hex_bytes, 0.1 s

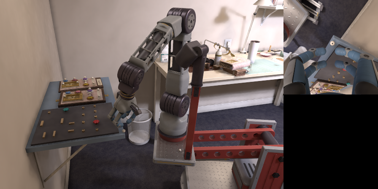R -86 522 782, -18 96 19, -73 0 -69, 20, tips 19 -18 131, 18 18 131, -18 17 130, -18 -18 130. Base. Camera 1382, 0 44 90, 100 0 0

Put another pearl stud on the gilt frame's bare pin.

80880182C80480C7FED86800800800800800800800800800800800800800800800
